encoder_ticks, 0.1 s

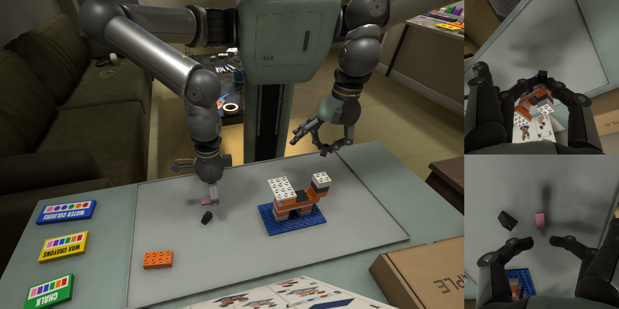R joints 111 45 -121 112 -69 7 -35, 493 -248 38, 1 0 -100, -99 -16 -1, 23, tips 0 -21 129, 23 102 129, 0 20 131, -23 103 129. L joints 122 23 -109 115 -69 25 62, 447 60 158, -2 -5 -100, 50 86 -6, 9, tips 0 14 144, 23 -89 140, 0 -12 146, -23 -82 144. Torso joints 628. Base. Camera 937 -195 560, -76 1 -65, 4 100 -3
3309,2556,669,3319,1258,2129,1650,23,0,-21,129,23,102,129,0,20,131,-23,103,129,3434,2312,807,3358,1264,2330,2754,9,0,14,144,23,-89,140,0,-12,146,-23,-82,144,628,0,0,2048

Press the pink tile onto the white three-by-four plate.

3299,2568,661,3311,1266,2118,1636,14,0,-17,129,23,103,129,0,15,131,-23,103,129,3434,2312,807,3358,1264,2330,2754,0,0,-9,133,23,-89,140,0,25,122,-23,-82,144,628,0,0,2048
